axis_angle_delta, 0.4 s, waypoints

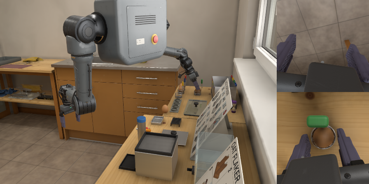R 73 -769 63, -34 -24 -91, -58 81 0, 50. L 449 111 -13, 0 0 -100, 0 -100 0, 94. Base. Camera -783 802 613, 65 -69 -31, -74 -68 -4

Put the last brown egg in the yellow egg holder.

right position: 0.9 5.2 3.5; rotation: -0.04 0.04 -1.00 14.3
left position: 0.1 0.0 0.0
base: 0.0 0.0 0.0
